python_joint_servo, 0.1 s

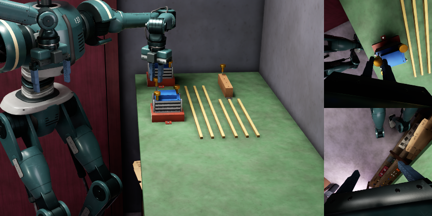R joints -20 133 42 134 -50 72 -118, 291 -198 1052, 0 0 -100, 0 100 0, 110. L joints 73 73 -66 134 -88 99 161, 316 276 946, -2 1 -100, 98 18 -2, 23. Torso joints 359. Base. Camera 1562 -1133 1623, -60 70 -39, 76 65 0
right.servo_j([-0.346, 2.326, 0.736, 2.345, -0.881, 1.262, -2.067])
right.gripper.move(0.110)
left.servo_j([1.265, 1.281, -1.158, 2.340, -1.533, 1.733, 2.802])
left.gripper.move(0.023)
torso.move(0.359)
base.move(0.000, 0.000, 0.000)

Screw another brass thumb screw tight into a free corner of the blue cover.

left.servo_j([1.252, 1.282, -1.165, 2.341, -1.548, 1.721, 2.800])
left.gripper.move(0.011)
